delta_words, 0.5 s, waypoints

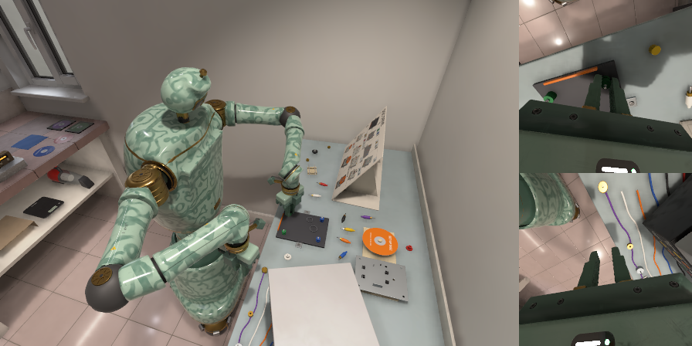R -92 723 448, -1 100 1, 84 1 -55, 21. L 79 833 767, 0 100 0, 74 0 67, 14. Base. Camera 857, -3 63 78, 100 5 0

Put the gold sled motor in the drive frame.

R right 7 up 6 away 8 open 15 L left 1 up 7 away 1 tipaway 0 open 15 B500500500
